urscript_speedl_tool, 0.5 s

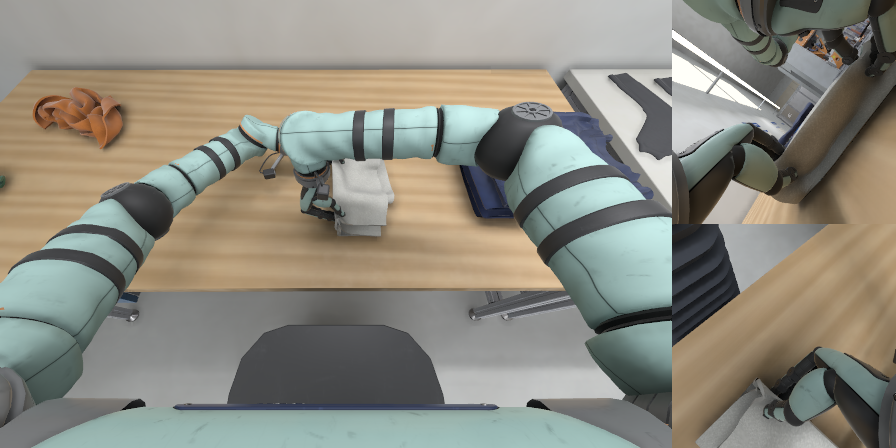R -5 473 265, 66 74 -10, -75 67 -2, 6, tips 12 19 105, 18 38 104, 4 39 105. L 3 472 424, 67 74 3, -74 67 9, 6, tips 13 -35 102, 17 -53 105, 4 -53 105. Base. Head 0 53. Camera 1312, 0 89 46, 100 0 0

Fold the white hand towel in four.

speedl(in_tool([0.001, 0.025, -0.011, 0.00, 0.00, 0.00]), a=5) # right
rq_move(255) # right
set_thumb([0.000, 0.000, 0.000]) # right
set_index([0.000, 0.000, 0.000]) # right
set_middle([0.000, 0.000, 0.000]) # right
speedl(in_tool([0.003, 0.025, -0.011, 0.00, 0.00, 0.00]), a=5) # left
rq_move(253) # left
set_thumb([0.000, 0.000, 0.000]) # left
set_index([0.000, 0.000, 0.000]) # left
set_middle([0.000, 0.000, 0.000]) # left
set_base([0.000, 0.000, 0.000])
set_head([0.00, 0.00])
